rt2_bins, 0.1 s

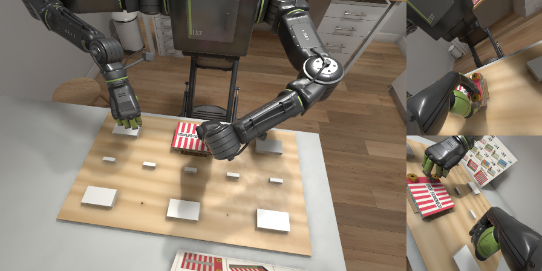R 420 -191 102, 0 0 -100, 88 48 0, 0, tips 21 44 80, 17 48 125, 6 43 74, -10 41 66, -22 39 60. L 438 57 57, 0 -1 -100, 95 31 0, 15, tips 15 -32 124, 24 -61 125, 6 -64 126, -10 -43 56, -22 -42 50. Base. Camera 777 59 636, -54 -6 -84, -14 99 2

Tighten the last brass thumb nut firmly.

0 128 128 128 128 128 128 255 128 128 128 128 128 128 128 128 128 128 128 128 128 128 128 127 128 128 128 129 146 208 127 130 128 128 126 128 127 126 128 128 128 128 128 128 128 128 128 128
